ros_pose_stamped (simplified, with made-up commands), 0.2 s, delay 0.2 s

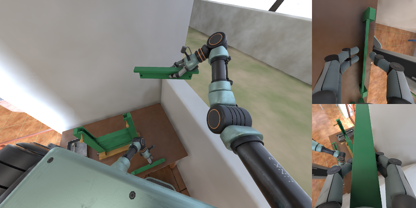R 619 87 649, -15 73 -66, 98 21 1, 14, tips 0 -15 145, 12 16 146, -12 16 146. L 297 118 48, -20 -42 -89, -70 -57 43, 24, tips 0 21 145, 12 -20 147, -12 -20 146. Base. Head 17 50. Camera 129 24 980, 61 19 -77, 29 -96 0
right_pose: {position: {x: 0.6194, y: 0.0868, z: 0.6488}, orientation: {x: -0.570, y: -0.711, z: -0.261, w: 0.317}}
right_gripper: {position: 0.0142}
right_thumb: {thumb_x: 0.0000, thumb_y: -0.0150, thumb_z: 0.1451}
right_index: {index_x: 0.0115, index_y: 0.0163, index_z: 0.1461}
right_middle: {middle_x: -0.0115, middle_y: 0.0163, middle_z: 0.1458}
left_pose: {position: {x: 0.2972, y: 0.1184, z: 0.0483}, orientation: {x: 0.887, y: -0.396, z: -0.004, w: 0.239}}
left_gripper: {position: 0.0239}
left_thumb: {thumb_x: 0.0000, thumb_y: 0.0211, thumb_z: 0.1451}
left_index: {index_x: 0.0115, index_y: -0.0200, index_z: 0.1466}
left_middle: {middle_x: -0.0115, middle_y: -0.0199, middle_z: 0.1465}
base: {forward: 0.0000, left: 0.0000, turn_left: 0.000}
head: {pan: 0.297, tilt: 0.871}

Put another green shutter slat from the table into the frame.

right_pose: {position: {x: 0.6192, y: 0.0866, z: 0.6494}, orientation: {x: -0.570, y: -0.711, z: -0.262, w: 0.317}}
right_gripper: {position: 0.0000}
right_thumb: {thumb_x: 0.0000, thumb_y: 0.0048, thumb_z: 0.1353}
right_index: {index_x: 0.0115, index_y: -0.0010, index_z: 0.1388}
right_middle: {middle_x: -0.0115, middle_y: 0.0012, middle_z: 0.1400}
left_pose: {position: {x: 0.2855, y: 0.1087, z: 0.0235}, orientation: {x: 0.887, y: -0.396, z: -0.004, w: 0.239}}
left_gripper: {position: 0.0247}
left_thumb: {thumb_x: 0.0000, thumb_y: 0.0214, thumb_z: 0.1449}
left_index: {index_x: 0.0115, index_y: -0.0198, index_z: 0.1458}
left_middle: {middle_x: -0.0115, middle_y: -0.0202, middle_z: 0.1464}
base: {forward: -0.0001, left: 0.0001, turn_left: 0.000}
